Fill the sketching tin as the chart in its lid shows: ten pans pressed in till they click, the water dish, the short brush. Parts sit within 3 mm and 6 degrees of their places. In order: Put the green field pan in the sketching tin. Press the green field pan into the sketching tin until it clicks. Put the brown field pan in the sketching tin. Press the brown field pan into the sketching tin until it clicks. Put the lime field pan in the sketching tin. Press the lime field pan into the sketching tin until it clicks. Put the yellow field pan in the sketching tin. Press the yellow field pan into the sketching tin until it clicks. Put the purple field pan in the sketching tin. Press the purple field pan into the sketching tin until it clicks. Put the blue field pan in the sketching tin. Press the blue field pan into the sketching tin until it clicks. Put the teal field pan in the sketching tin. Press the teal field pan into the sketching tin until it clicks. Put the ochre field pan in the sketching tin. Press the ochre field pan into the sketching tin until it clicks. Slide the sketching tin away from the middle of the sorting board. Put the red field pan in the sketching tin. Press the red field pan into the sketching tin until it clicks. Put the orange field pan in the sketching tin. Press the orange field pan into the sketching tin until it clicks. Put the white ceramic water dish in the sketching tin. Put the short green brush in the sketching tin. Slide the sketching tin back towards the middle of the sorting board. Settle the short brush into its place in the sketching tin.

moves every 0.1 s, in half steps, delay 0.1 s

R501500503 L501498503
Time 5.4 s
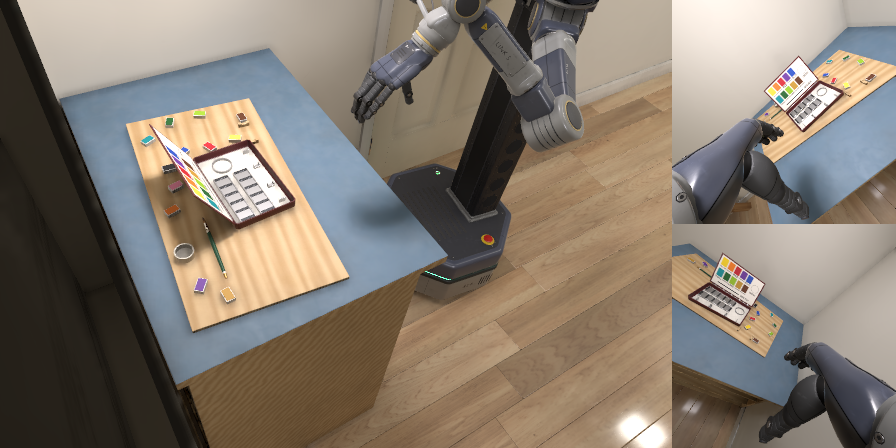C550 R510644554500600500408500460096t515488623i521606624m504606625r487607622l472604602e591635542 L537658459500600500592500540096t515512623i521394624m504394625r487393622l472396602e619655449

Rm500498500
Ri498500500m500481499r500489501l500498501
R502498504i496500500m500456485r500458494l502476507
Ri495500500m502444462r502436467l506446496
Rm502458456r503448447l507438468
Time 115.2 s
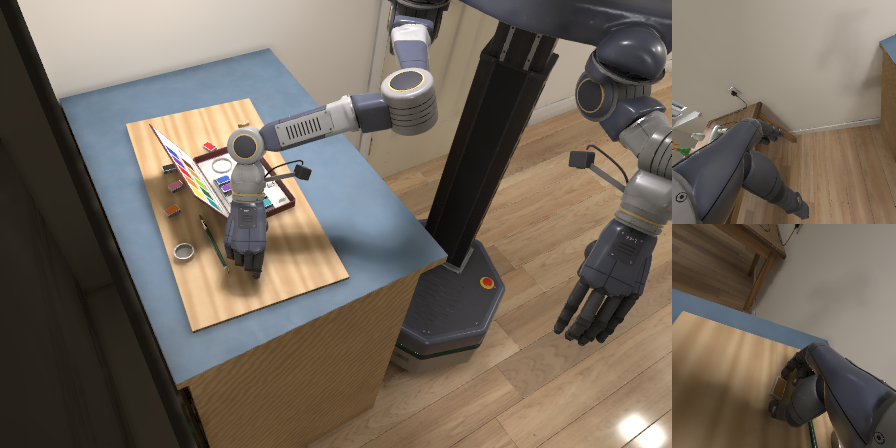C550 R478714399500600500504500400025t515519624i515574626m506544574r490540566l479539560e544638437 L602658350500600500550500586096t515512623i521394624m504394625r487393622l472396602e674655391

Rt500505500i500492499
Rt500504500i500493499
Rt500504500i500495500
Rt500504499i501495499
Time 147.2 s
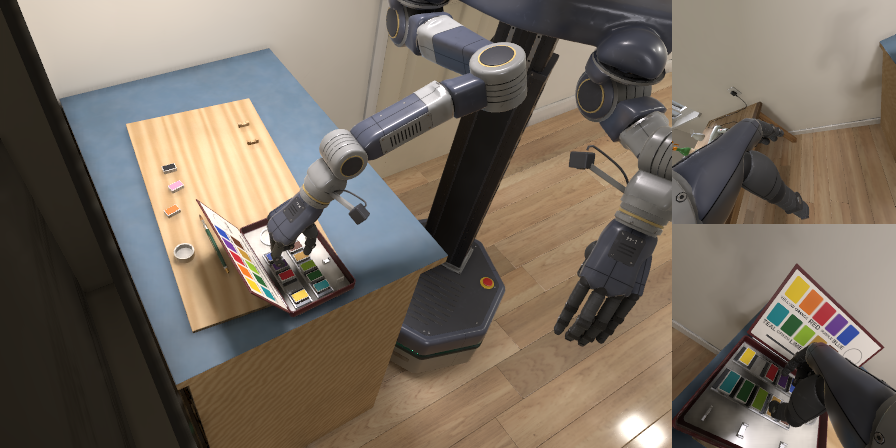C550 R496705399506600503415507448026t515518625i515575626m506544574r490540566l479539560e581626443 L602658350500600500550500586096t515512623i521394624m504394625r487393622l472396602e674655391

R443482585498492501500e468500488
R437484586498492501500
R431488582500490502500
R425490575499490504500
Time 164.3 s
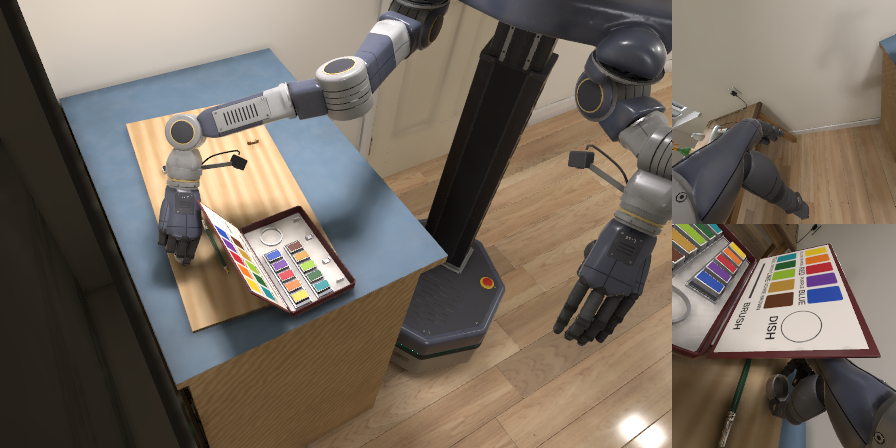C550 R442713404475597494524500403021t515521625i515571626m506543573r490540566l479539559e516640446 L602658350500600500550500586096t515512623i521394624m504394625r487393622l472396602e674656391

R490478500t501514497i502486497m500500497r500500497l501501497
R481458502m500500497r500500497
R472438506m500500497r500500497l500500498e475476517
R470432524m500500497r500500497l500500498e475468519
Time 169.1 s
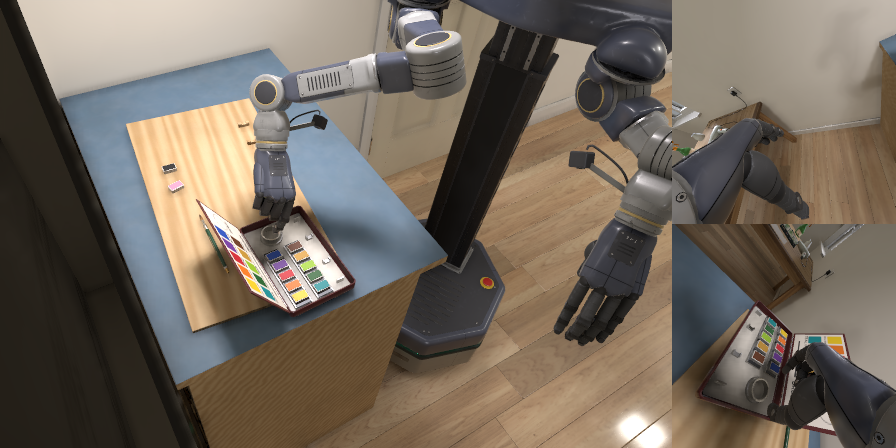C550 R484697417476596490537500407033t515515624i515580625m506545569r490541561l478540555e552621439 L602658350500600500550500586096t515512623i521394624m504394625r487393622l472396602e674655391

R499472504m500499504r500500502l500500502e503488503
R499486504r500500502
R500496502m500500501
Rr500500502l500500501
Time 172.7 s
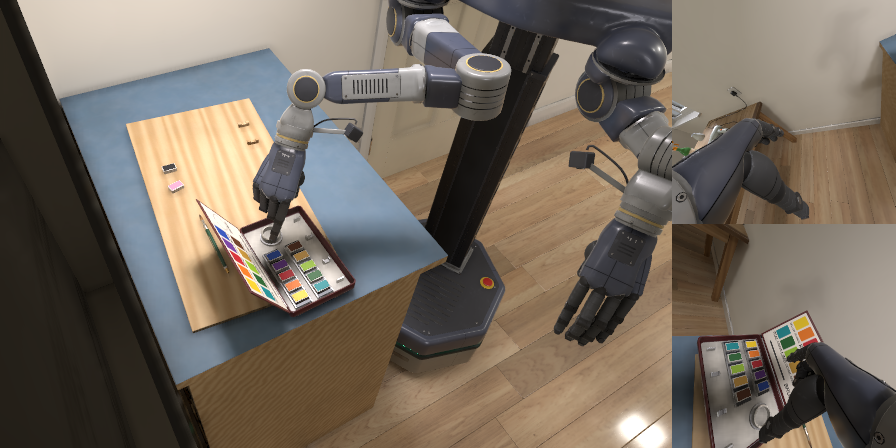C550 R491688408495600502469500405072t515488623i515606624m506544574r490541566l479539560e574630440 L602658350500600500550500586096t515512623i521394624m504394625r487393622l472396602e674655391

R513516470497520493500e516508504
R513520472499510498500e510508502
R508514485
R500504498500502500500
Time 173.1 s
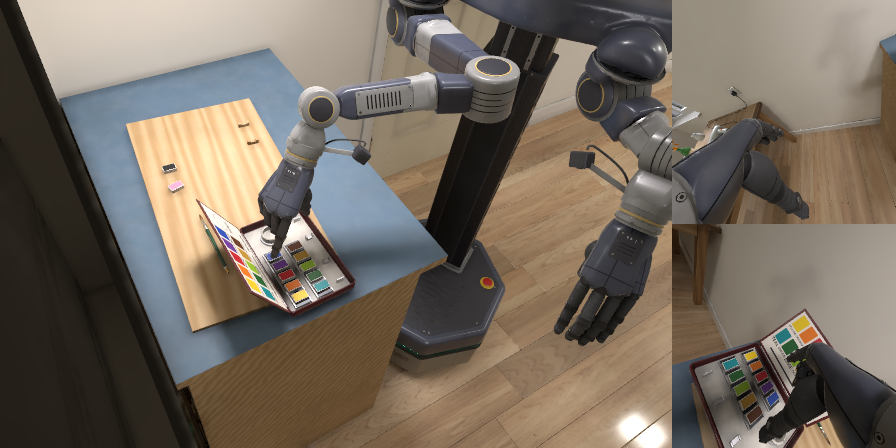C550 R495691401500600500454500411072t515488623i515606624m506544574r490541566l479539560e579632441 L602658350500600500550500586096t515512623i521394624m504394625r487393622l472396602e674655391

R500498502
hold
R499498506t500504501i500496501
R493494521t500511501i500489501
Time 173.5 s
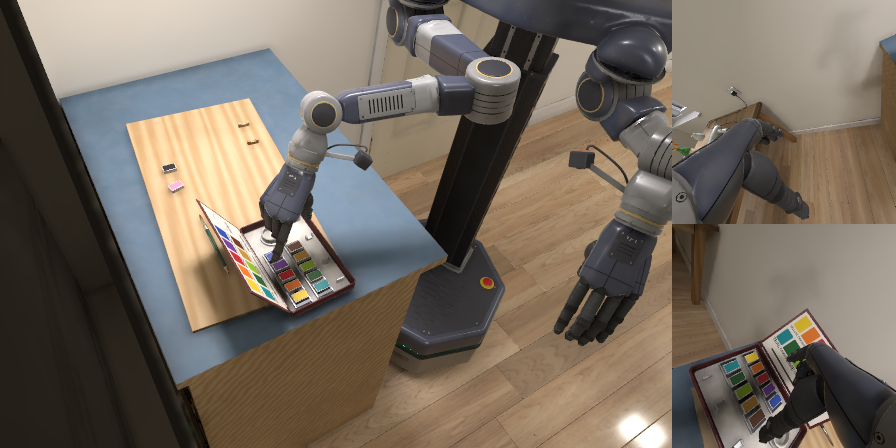C550 R495692400500600501453501412072t515488623i515605624m506544574r490541566l479539560e579633441 L602658350500600500550500586096t515512623i521394624m504394625r487393622l472396602e674655391

R485488540498504500500t500513501i500488501
R471492561498514500500t500512498i500486495
R457502576500524500500t500510493i500487488e485500494
R445510584500532500500t500512486i501487483e473500492
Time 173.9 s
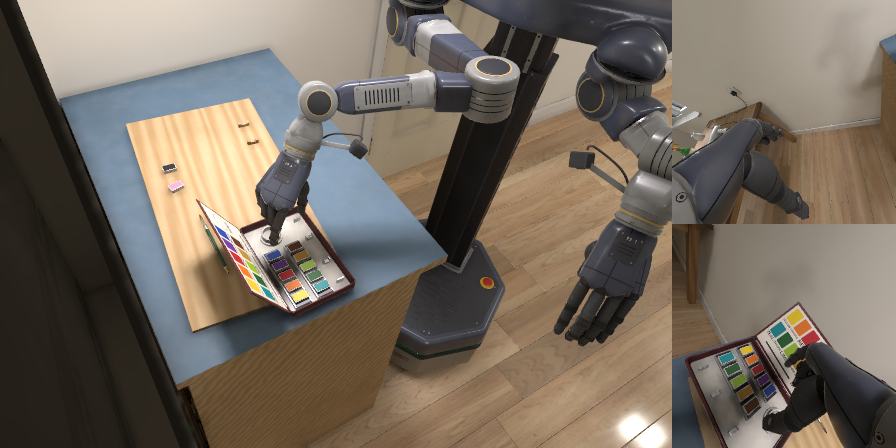C550 R492691408500600500449500414051t515501624i515591624m506544574r490541566l479539560e578632440 L602658350500600500550500586096t515512623i521394624m504394625r487393622l472396602e674655391

R438512582500534500500t501511484i501490487e462504489
R427514573500534500500t501512489i501490494e448514486
R420516559500534500500t501512494i501490499e440516486
R415520531502534500500t501510498i501489500e435518489
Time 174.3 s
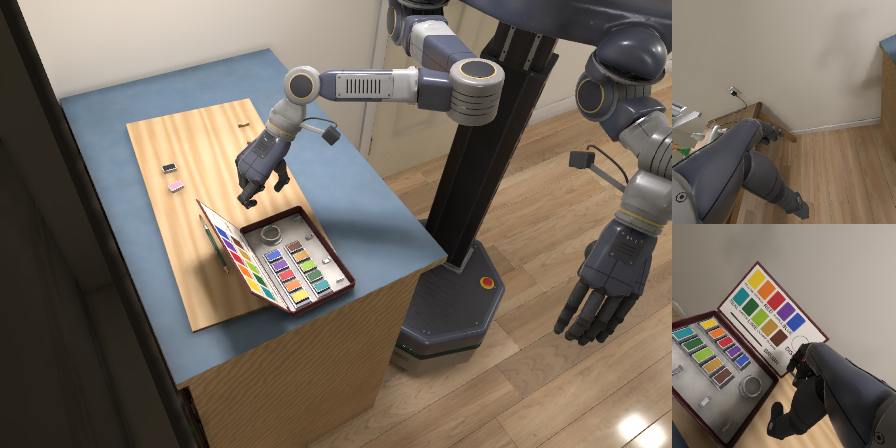C550 R478693425500600499429500429029t516516608i516575608m506544574r490541566l479539560e570633438 L602658350500600500550500586096t515512623i521394624m504394625r487393622l472396602e674655391

R411524502502534500500t501510499i501495500e436526491
R416534472500528500500t500503500i500499499e440534494
R429544454500520502500t499497500i500498499m500500499r500500499l500500499e445536497
R448552457500510502500t500497500i500498500m500500501r500499500l500501500
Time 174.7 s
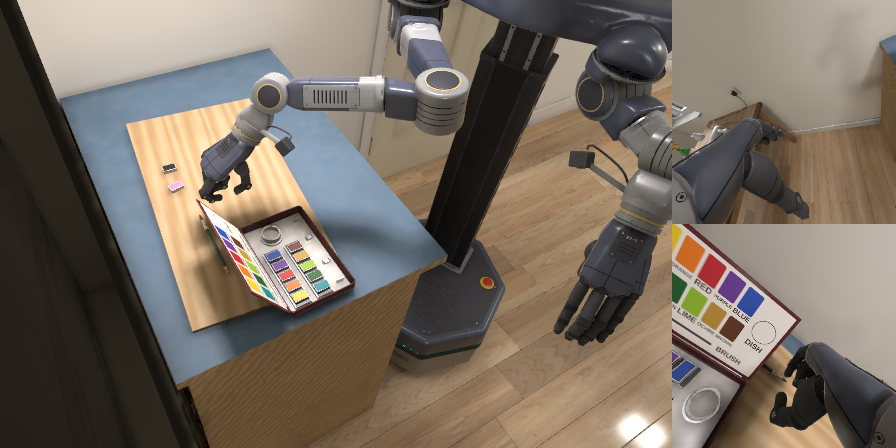C550 R459699426501600500414501448013t517528606i518567608m506544574r490541566l479539560e556638436 L602658350500600500550500586096t515512623i521394624m504394625r487393622l472396602e674655391

R469554466t500502500l500500501
R486546480t501504500m500500501l500500501
R496532493
R500520498t500501499i500497499m500500499r500500499l500500499
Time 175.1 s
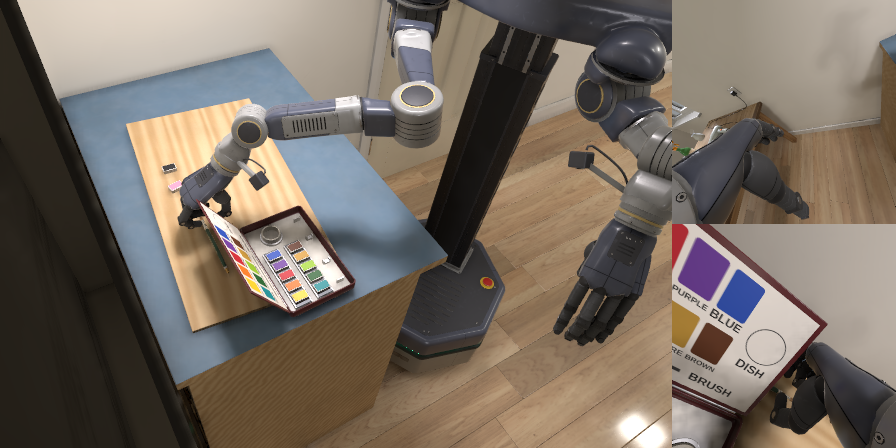C550 R451710418501600500412501452012t517527607i518565608m506543575r490540566l479539560e548646436 L602658350500600500550500586096t515512623i521394624m504394625r487393622l472396602e674656391

R500512500t500501500i500499500
R500506502t500501499i500498499
Rt500501500i500501500m500500501
R501500502m500500501l500500501
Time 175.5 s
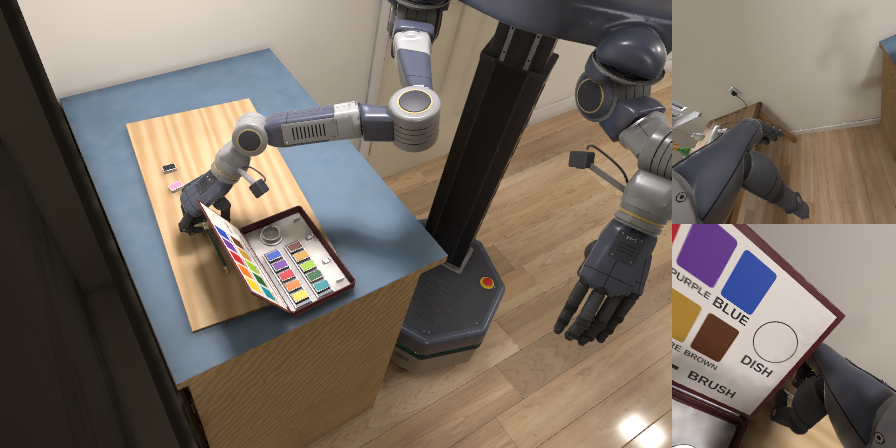C550 R451713418500600500412500452010t517529606i518564607m506543574r490540566l478539559e548648437 L602658350500600500550500586096t515512623i521394624m504394625r487393622l472396602e674656391

Rr500500501
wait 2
R500506502500498500500
R498512501500496500500
R498518501e489506502
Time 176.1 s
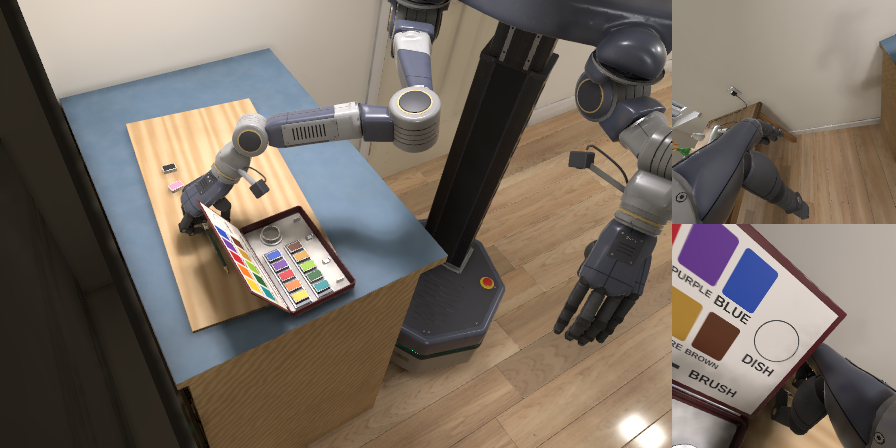C550 R451714418500600500412500452010t517529606i518565607m506543574r490540566l478539560e548648437 L602658350500600500550500586096t515512623i521394624m504394625r487393622l472396602e674656391

R499522504e491508502
R499518504e498508501
R501510502
R502504500
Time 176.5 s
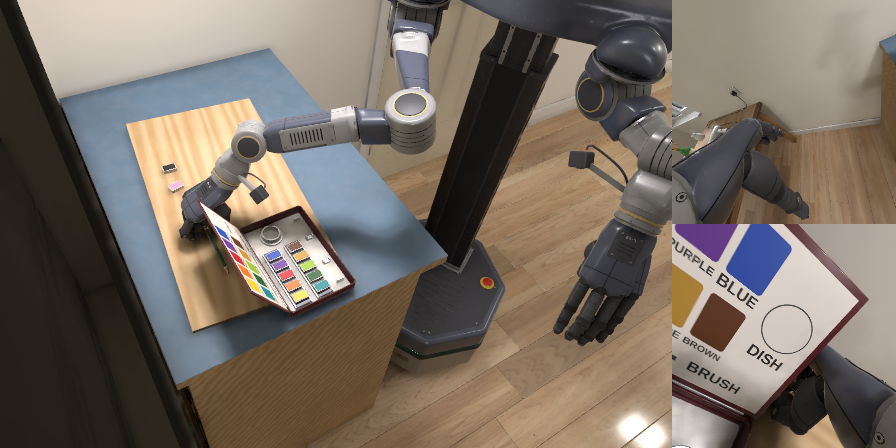C550 R451718418500600500413500451010t517529606i518565607m506543574r490540566l478539560e547650437 L602658350500600500550500586096t515512623i521394624m504394625r487393622l472396602e674655391

hold
hold
Rt500504501i500497501
Ri500496501
Rt500504500
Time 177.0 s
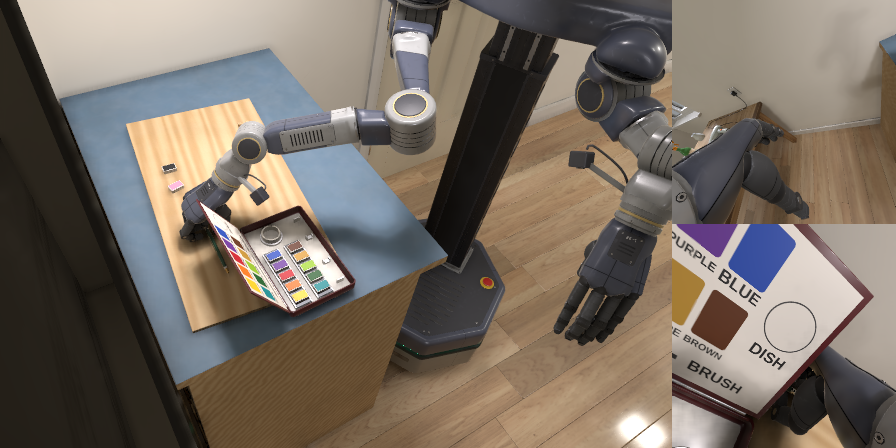C550 R451719418500600500413500451009t517530606i518564607m506543574r490540566l478539560e547650437 L602658350500600500550500586096t515512623i521394624m504394625r487393622l472396602e674655391

Rt500503500i500495500
Ri500495500
hold
Rt500502500i500495500
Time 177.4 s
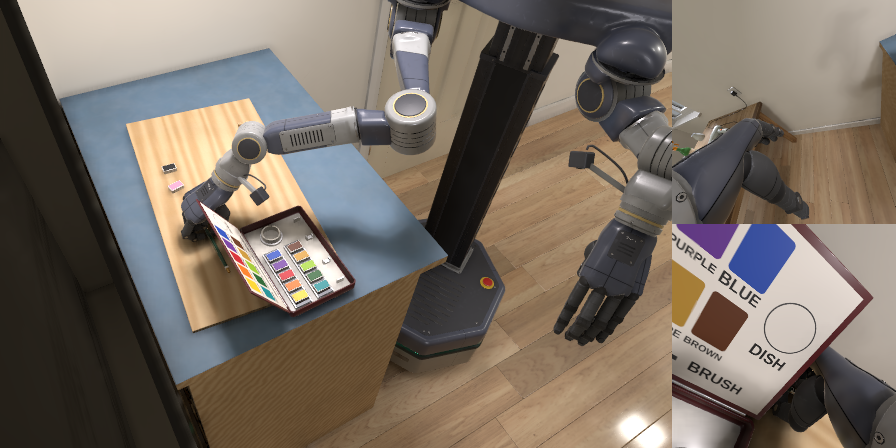C550 R451719418500600500413500451001t517535607i518559608m506543574r490540566l478539560e547650437 L602658350500600500550500586096t515512623i521394624m504394625r487393622l472396602e674656391

Rt500502500i500495500
Rt500502500
Rt500498499i500499499
Rt501501498i501498498m500500498r500501498l501500498
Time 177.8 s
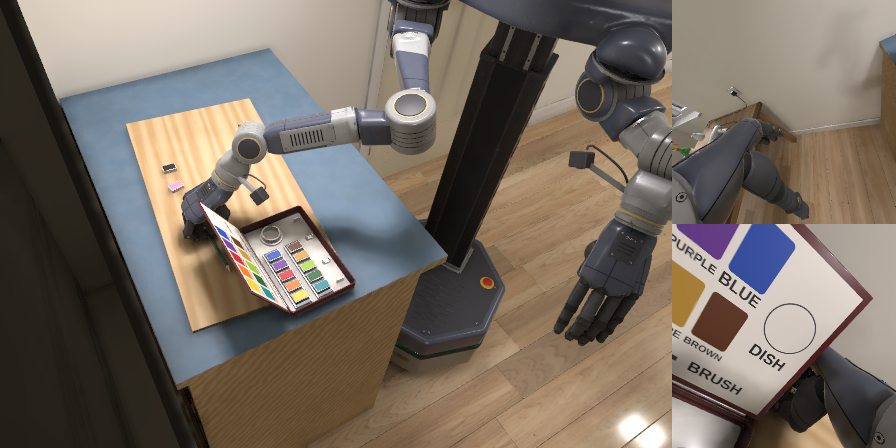C550 R451719418500600500413500451000t517536607i519556608m506543574r490540566l478539560e547650437 L602658350500600500550500586096t515512623i521394624m504394625r487393622l472396602e674656391

Rt501502498i501497498m500500497r500500497l501500497
R499498504t501503498m500500497
R499484504t500503499m500500497r500500497l501500497
R496472507m500500497r500500497
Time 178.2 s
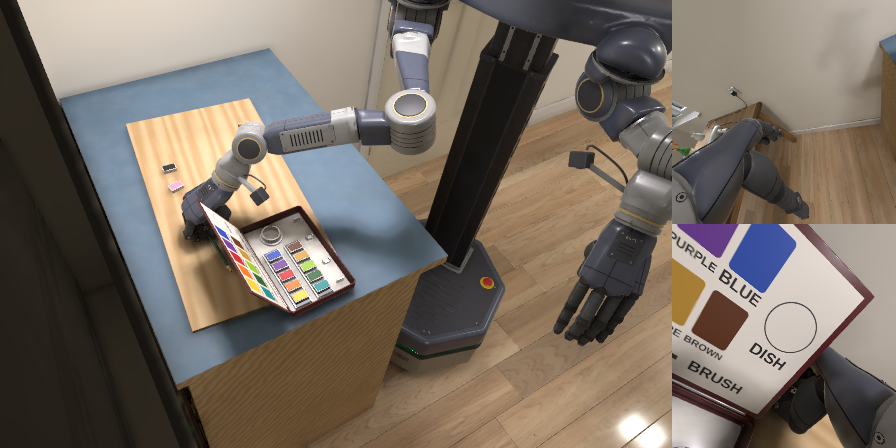C550 R451719418500600500413500451000t518536606i519555607m506543572r490540564l479539558e547650437 L602658350500600500550500586096t515512623i521394624m504394625r487393622l472396602e674656391

R488470526i500497499m500500497r500500497l500500498
R474476551m500500497r500500497l500500498
R461484571m500500497l500500498e454490505
R456488584t500503499m500500497r500501498l500501498e447490508
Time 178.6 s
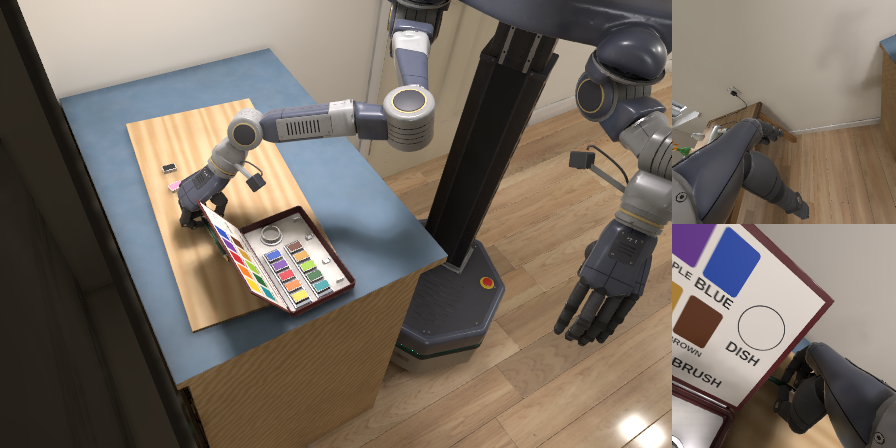C550 R448713423500600500413500451000t518536606i519555607m506543568r490540561l479539555e545648437 L602658350500600500550500586096t515512623i521394624m504394625r487393622l472396602e674655391

R474490584m500501498e459490507
R503486577
R540482565500498500500i501496499m500501499r499501499l500501499
R570478553
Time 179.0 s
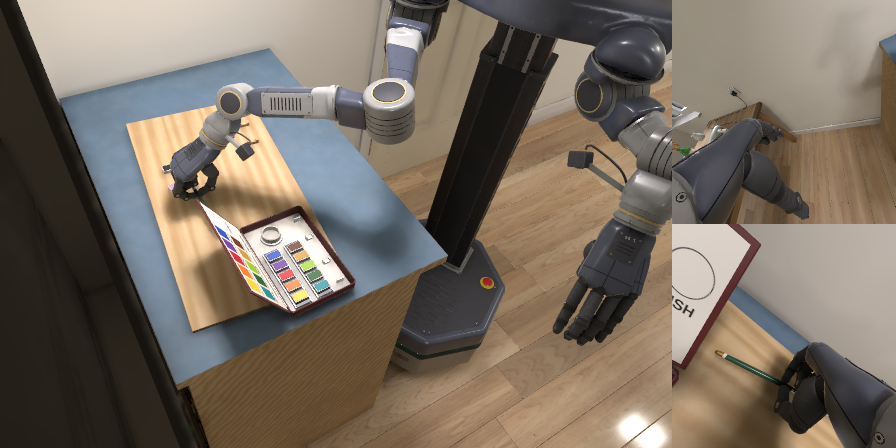C550 R444710442500600500413500451000t517536606i519555608m506544565r490541559l479540553e539645438 L602658351500600500550500586096t515512623i521394624m504394625r487393622l472396602e674656391

R588480537500498498500e566484489
R594484518t501504499r500501499e578480492
R593490491e591486497
R590496466500498498500e600486503
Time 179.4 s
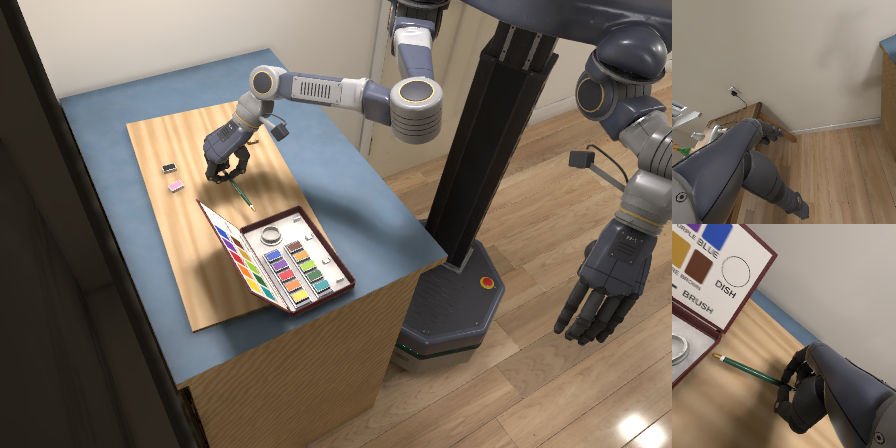C550 R460707449500600500414500450000t517536606i519554608m506545565r490541558l478541552e550642436 L602658350500600500550500586096t515512623i521394624m504394625r487393622l472396602e674655391

R586500448e602486510
R580502441502498499500e598484519
R576502438e589482525
R576502438500498498500e581486529
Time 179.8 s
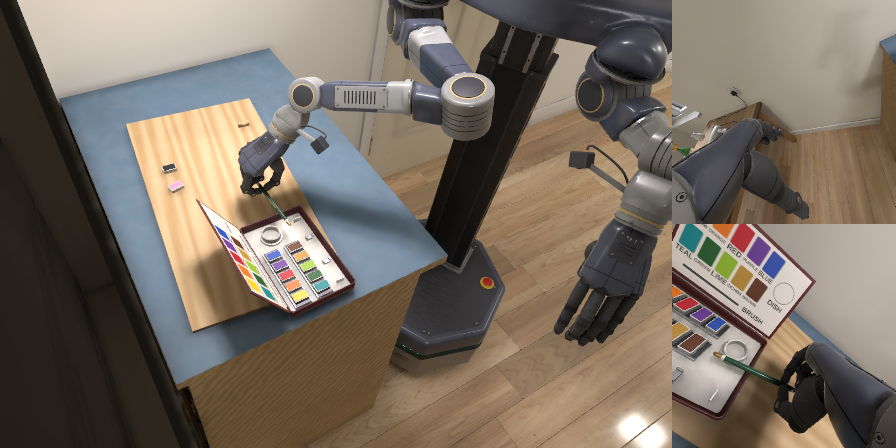C550 R479706438500600501414501448000t518537606i519554608m506545565r490542557l478541552e573639438 L602658350500600500550500586096t515512623i521394624m504394625r487393622l472396602e674655391

R576502438e579482533
R574500437500498498500
R564504445
R551510459
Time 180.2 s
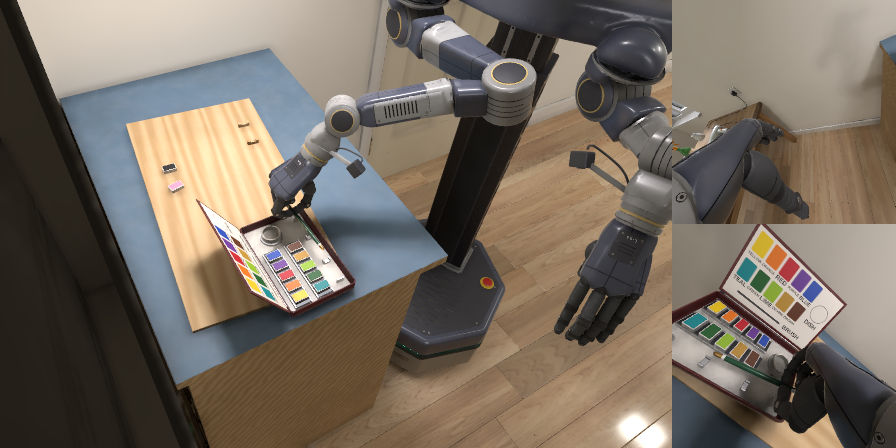C550 R496707424501600501415502447000t518537606i519554608m506545565r490542557l478541552e590635446 L602658350500600500550500586096t515512623i521394624m504394625r487393622l472396602e674655391

R534512471
R517514481e511504507
R508512492e500500500
R503506495
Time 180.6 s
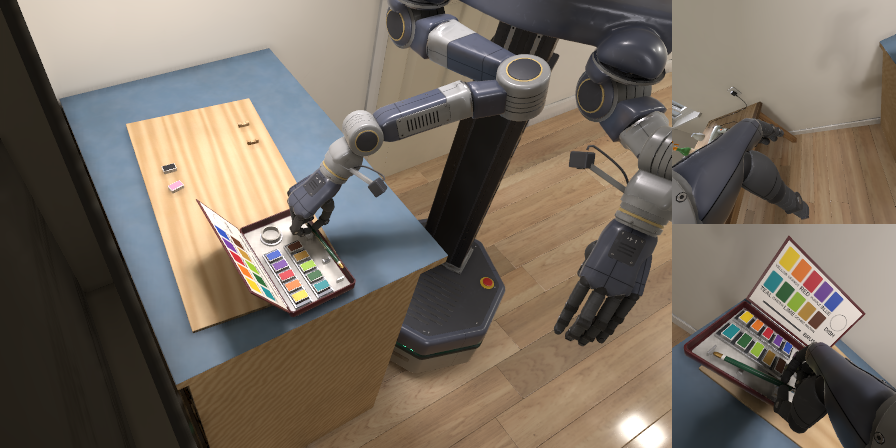C550 R504709417502600501415502447000t518537606i519554608m506545565r490542557l478541552e596636449 L602658350500600500550500586096t515512623i521394624m504394625r487393622l472396602e674656391

Ri500496497
hold
hold
hold
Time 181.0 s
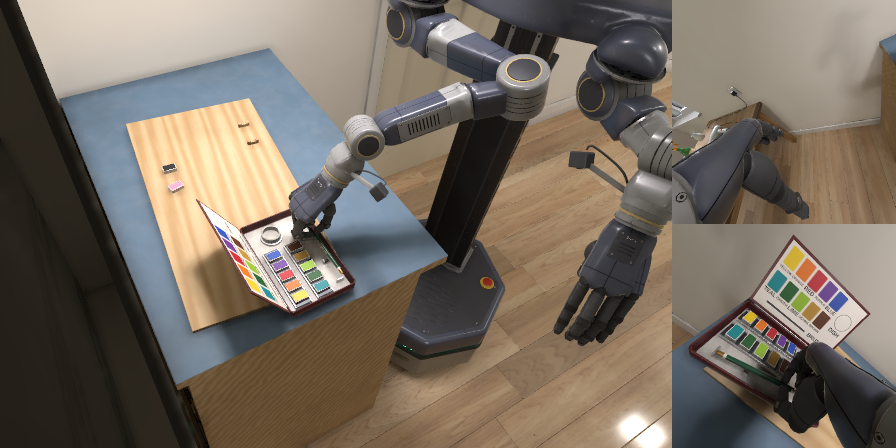C550 R505710415502600501415502447000t518537606i519554608m506545565r490542557l478541552e596636449 L602658350500600500550500586096t515512623i521394624m504394625r487393622l472396602e674655391

hold
hold
R499500504
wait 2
R497506505500506502500
R496510507500512502500
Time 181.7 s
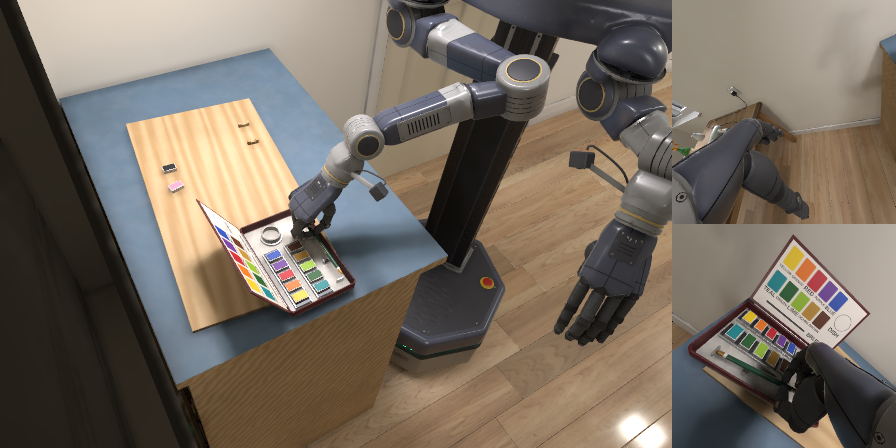C550 R505710416502600501415502447000t518537606i519554608m506545565r490542557l478541552e596636449 L602658350500600500550500586096t515512623i521394624m504394625r487393622l472396602e674655391

R499512506498510500500
R499512504
R499510504500500500500
R500508502
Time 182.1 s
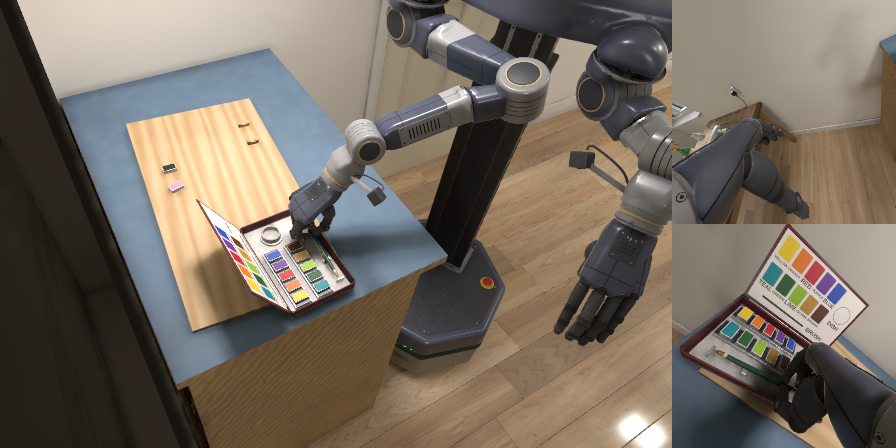C550 R504713416502600500412502453000t518537606i519554608m506545565r490542557l478541552e597638450 L602658350500600500550500586096t515512623i521394624m504394625r487393622l472396602e674655391

hold
R500502502
hold
hold
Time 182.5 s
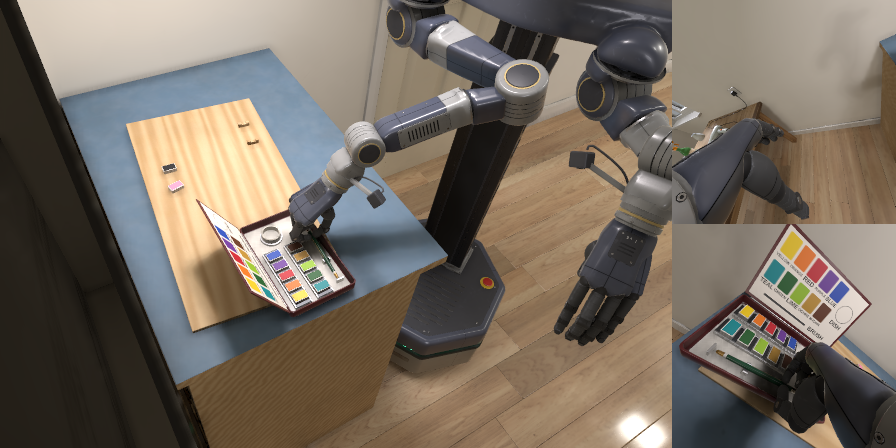C550 R504714416501600501412502452000t518537606i519554608m506545565r490542557l478541552e597639449 L602658350500600500550500586096t515512623i521394624m504394625r487393622l472396602e674655391

Rt500502499i501497498
R499500504t500501500i500499500
R499496504t500499500i500501500
R499490504t500498500i500502500
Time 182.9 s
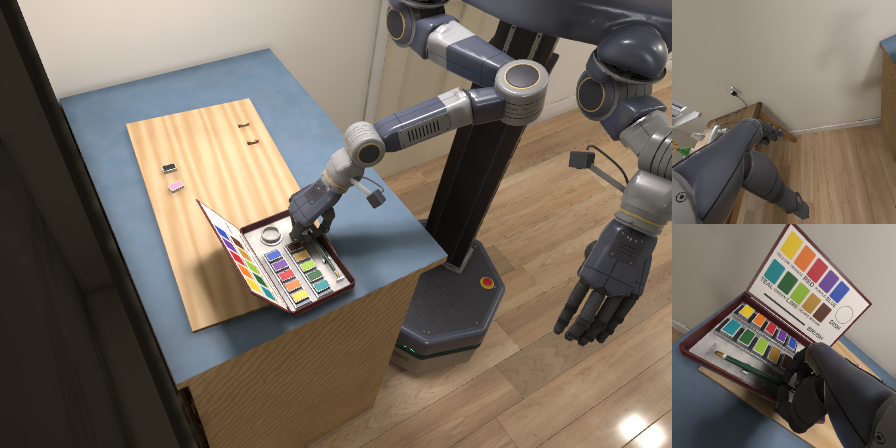C550 R504714416501600501412502452000t518536606i519555608m506545565r490542557l478541552e596639449 L602658350500600500550500586096t515512623i521394624m504394625r487393622l472396602e674655391

R501482502t500496500i500503500
R501476502t500495500i499504500
R499482504i499506499m500499504r500499504l500498502
Rt500499500i499505499m500499507l501498503
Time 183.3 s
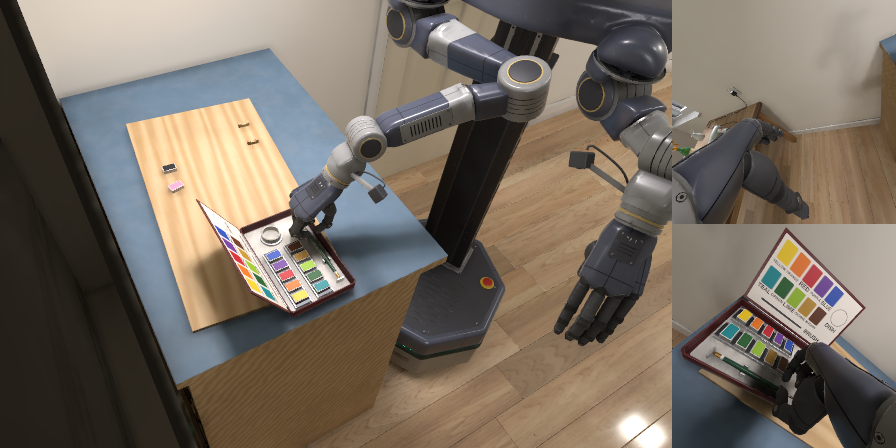C550 R505710416501600501412502452005t518532606i518559608m506545565r490542557l478541552e597637450 L602658350500600500550500586096t515512623i521394624m504394625r487393622l472396602e674655391

Rm500499507l500499505
Rm500500505r500500502
R500498498t500495500i500504500r500500502l500500503
R503490480502500500500t499488501i499512500m500500502r500500502
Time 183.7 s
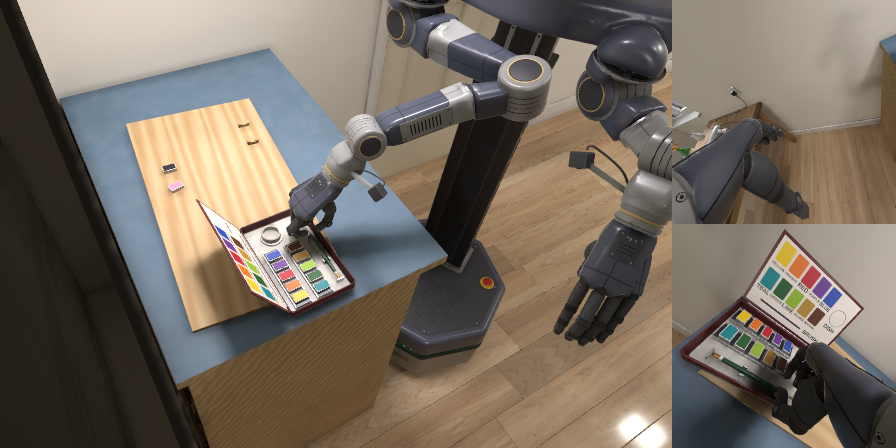C550 R504710416501600501412502452007t517532606i518563607m506543572r490541562l478539557e597637450 L602658350500600500550500586096t515512623i521394624m504394625r487393622l472396602e674655391

R504484458505498503500t498487501i498513500r500500502l501500502
R504484431511496507500t499490501r500500502
R505488409516496510500t499495500r500500502
R508494395520494513500e473550483
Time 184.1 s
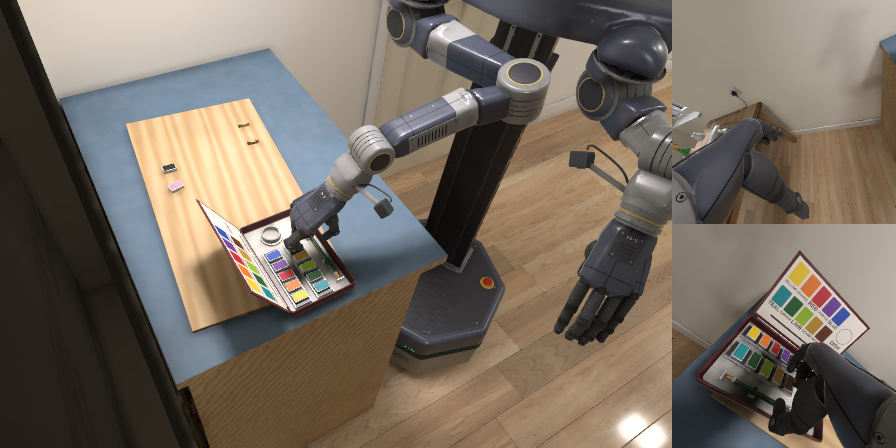C550 R505707404498600507413502451027t516518608i516576608m506543574r490541564l479539559e597638450 L602658350500600500550500586096t515512623i521394624m504394625r487393622l472396602e674655391

R515502395520494513500t500499499r500499501e462546479
R516506405516496512500
R515508417510496509500
R512510441505496505500
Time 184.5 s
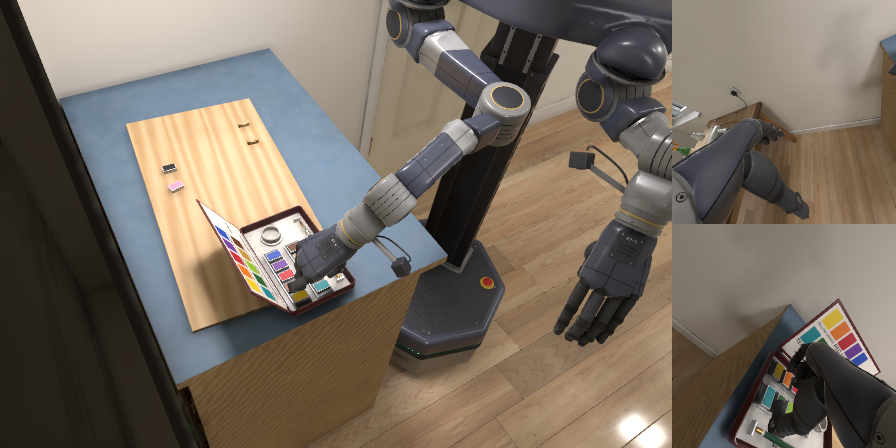C550 R508708383488597521415501448028t516517607i516577608m506543574r490540566l479539559e589648446 L602658350500600500550500586096t515512623i521394624m504394625r487393622l472396602e674655391

R508510465
R506508483498500500500
R501506494
R500504498
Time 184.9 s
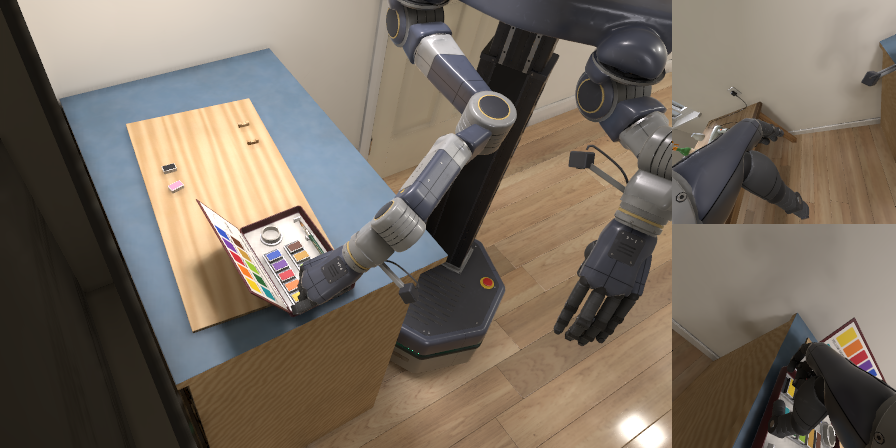C550 R509710375486597522415500447028t516517607i516577608m506543574r490540566l479539559e583652443 L602658350500600500550500586096t515512623i521394624m504394625r487393622l472396602e674655391

hold
hold
R499498504
hold
R500504502
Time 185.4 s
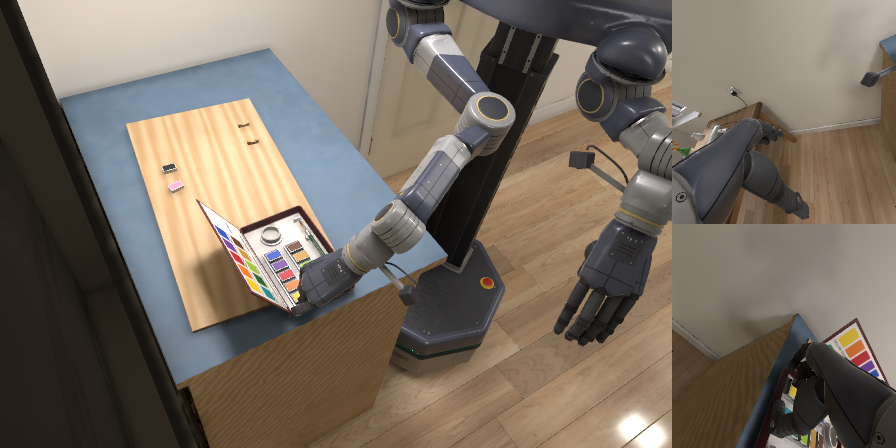C550 R509711375486597522415500447028t516517607i516577608m506543574r490540566l479539559e583653443 L602658350500600500550500586096t515512623i521394624m504394625r487393622l472396602e674655391

R500512502
R500520502
R500522502
R499518504
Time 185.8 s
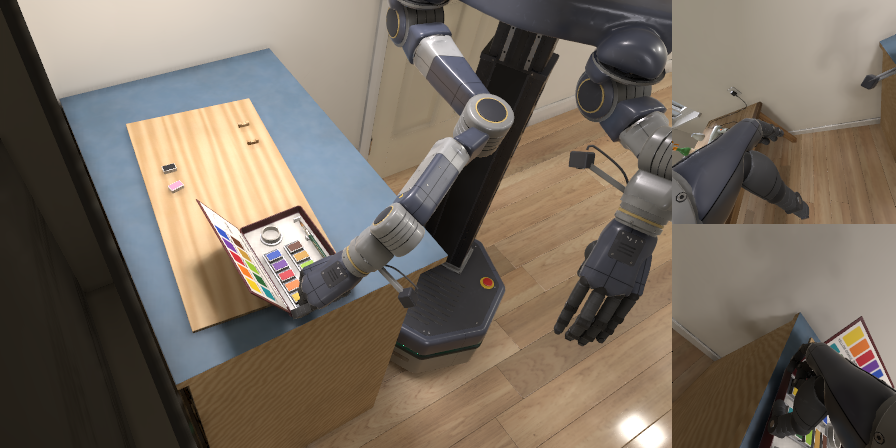C550 R510713375486597522415500447028t516517607i516577608m506543574r490540566l479539559e582654443 L602658350500600500550500586096t515512623i521394624m504394625r487393622l472396602e674655391

R499512506e496502499
R496506509
R492500515
R489498522
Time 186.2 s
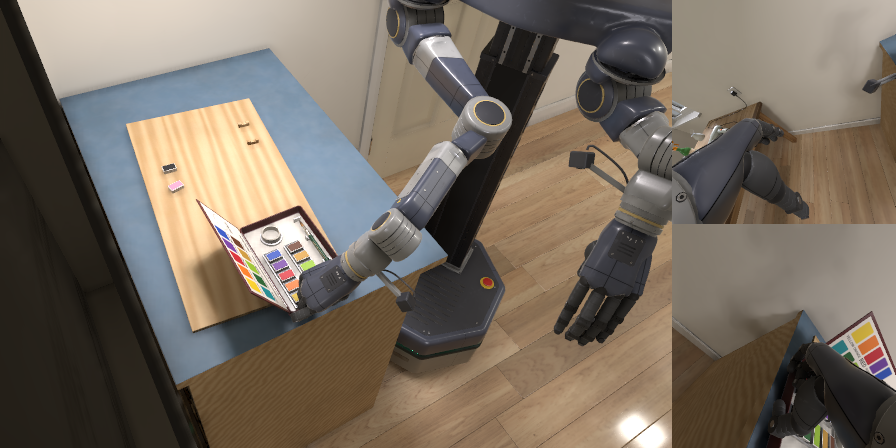C550 R509716375486597522415500447028t516517607i516577608m506543574r490540566l479539559e582655443 L602658350500600500550500586096t515512623i521394624m504394625r487393622l472396602e674655391

R485498527
R480498534
R476498540t499500500
R473500543e508492502
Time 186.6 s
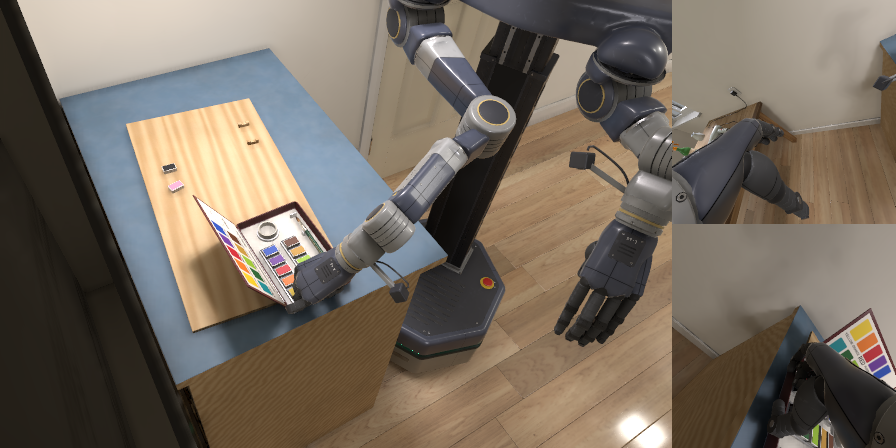C550 R506716380486597522415500447028t517517607i516577607m506543574r490540566l479539559e584655444 L602658350500600500550500586096t515512623i521394624m504394625r487393622l472396602e674655391

R473500545t498500500i500501500e508490502
R473498547e506492501
R472498549e504494501
R470500548e499492498
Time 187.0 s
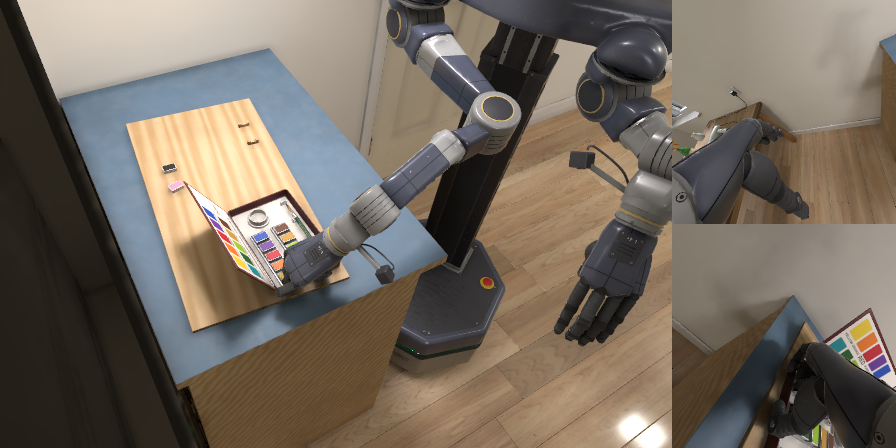C550 R501716389486597522415500447028t516517607i516577607m506543574r490540566l479539559e587653445 L602658350500600500550500586096t515512623i521394624m504394625r487393622l472396602e674655391

R471500546e499488498
R473500545e499488498
R473498547e493488494
R473498547e493486494
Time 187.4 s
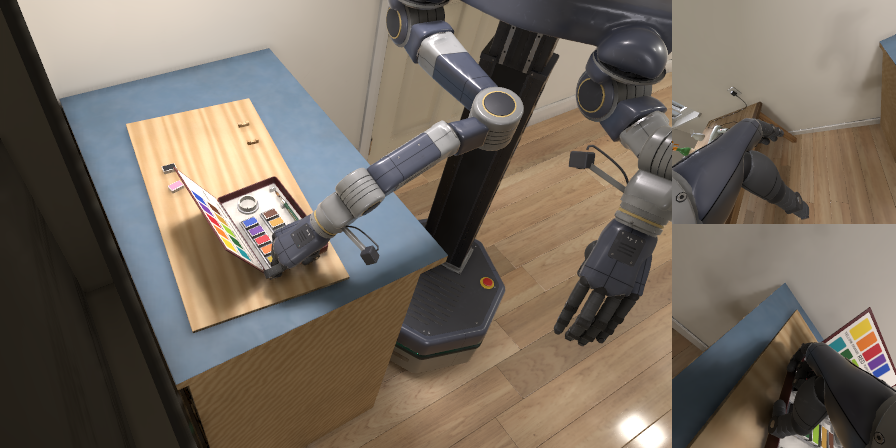C550 R495716399486597522415500447029t516517607i516577607m506543574r490540566l479539559e587651445 L602658350500600500550500586096t515512623i521394624m504394625r487393622l472396602e674655391

R471498546e491486494
R471500546i499500500e489486493
R471500546e487486493
R473500547e487486493
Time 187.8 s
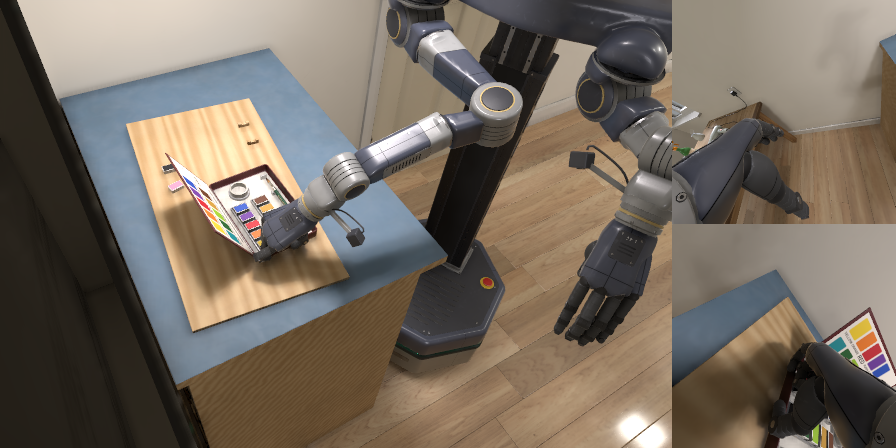C550 R488716408486597522415500447029t516517607i516577607m506543574r490540566l479539559e585647443 L602658350500600500550500586096t515512623i521394624m504394625r487393622l472396602e674655391

R473500545e485486492
R476500542e483486492
R479498538e481484492
R480500532t500501500
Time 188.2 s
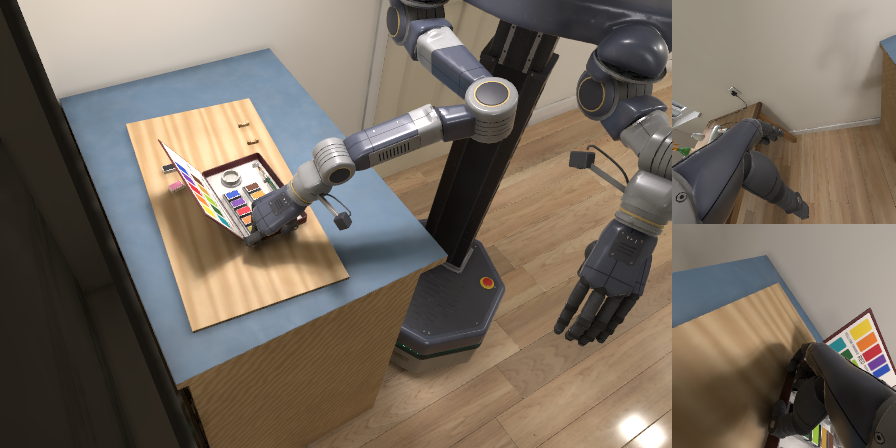C550 R483716417486597522415500447029t516517607i516577607m506543574r490540566l479539559e582644442 L602658350500600500550500586096t515512623i521394624m504394625r487393622l472396602e674655391

R483500527i499499501
R487498522
R490500518i500499500
R495500511
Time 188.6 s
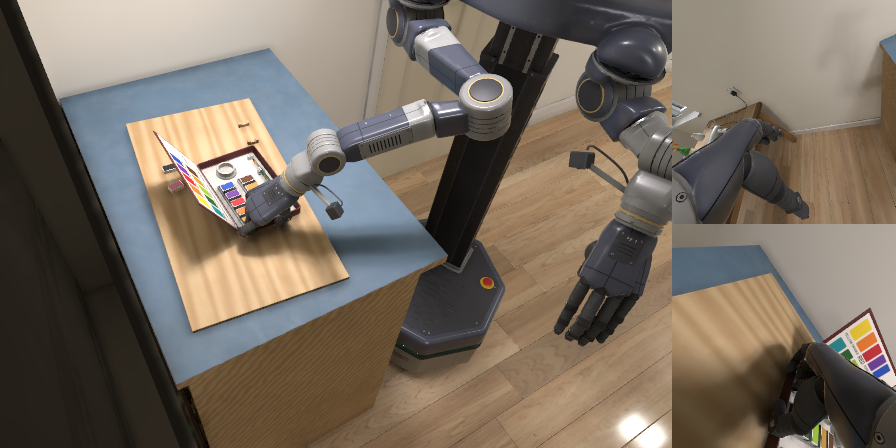C550 R479716423486597522415500447028t516517607i516577608m506543574r490540566l479539559e579642441 L602658350500600500550500586096t515512623i521394624m504394625r487393622l472396602e674655391

R499500506
Rt500499500
hold
Rt499496502i499503503
R502498500t498490510i498507509
R502492499t497489510i498508509
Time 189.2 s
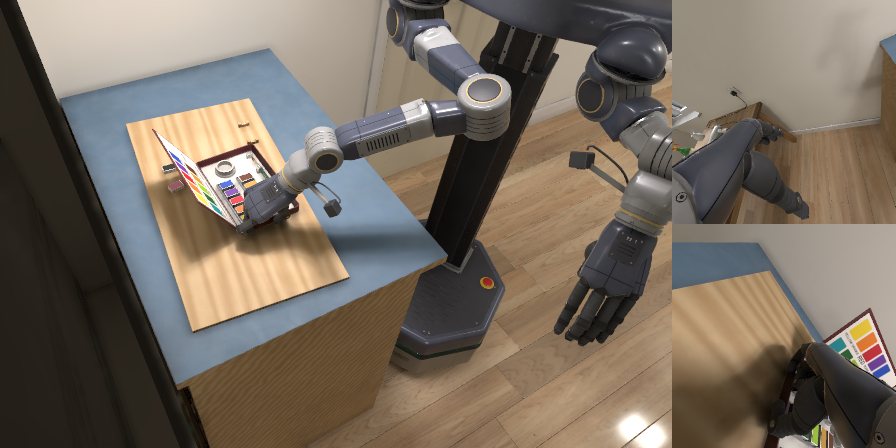C550 R479716424486597522415500447030t516515608i516578609m506543574r490540566l479539559e579641440 L602658350500600500550500586096t515512623i521394624m504394625r487393622l472396602e674655391

R500484500t498493507i498509508
R499474504t500500501i499508504e502484500
R496466518e500474500 Le500498500
R492460535e498466500
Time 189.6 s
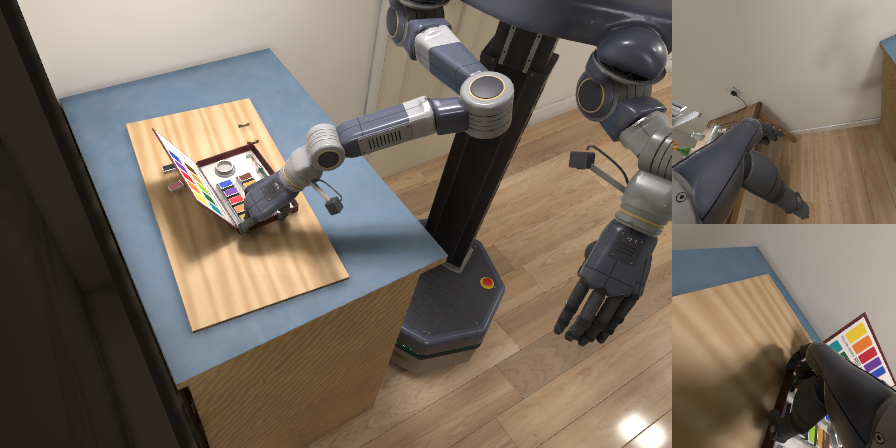C550 R479713423487597522415500447043t514507617i514587619m506543574r490540566l479539559e580640441 L602658350500600500550500586096t515512623i521394624m504394625r487393622l472396602e674655391

R485454556t500501499i499500499
R482448566i500496498
R482446570i501495497
R484442570e481458502
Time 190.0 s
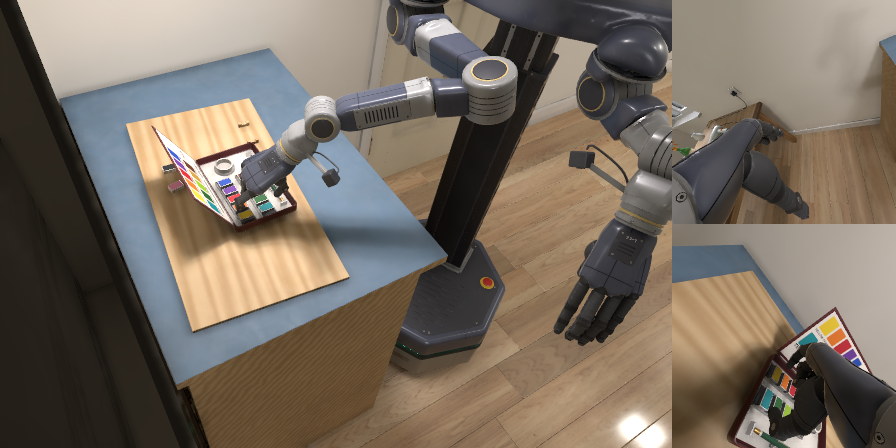C550 R477703434486597522415500447042t515509615i514588618m506543574r490540566l479539559e578632441 L602658350500600500550500586096t515512623i521394624m504394625r487393622l472396602e674655391

R484440570e479460501
R484442568e478490497
R484452560e481500493
R489464549e480490497
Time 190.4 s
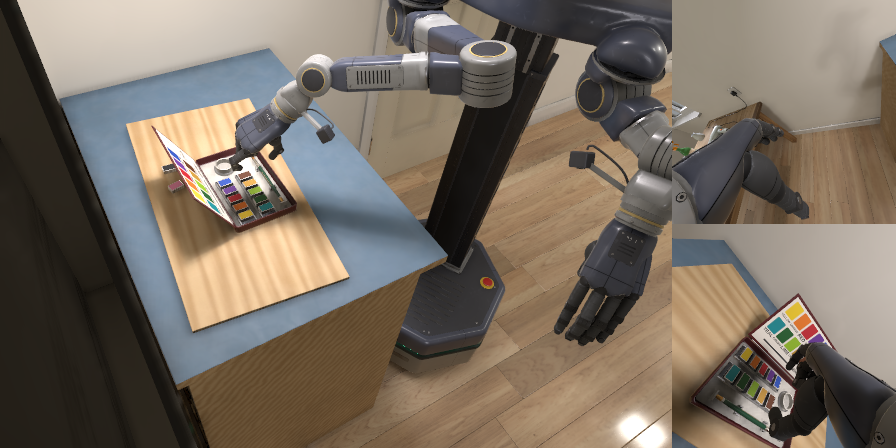C550 R473690449486597521415500447040t515509615i515584616m506543574r490540566l479539559e574625441 L602658350500600500550500586096t515512623i521394624m504394625r487393622l472396602e674655391

R492476535e484486498
R494488525e488494497
R497496514e492496498
hold
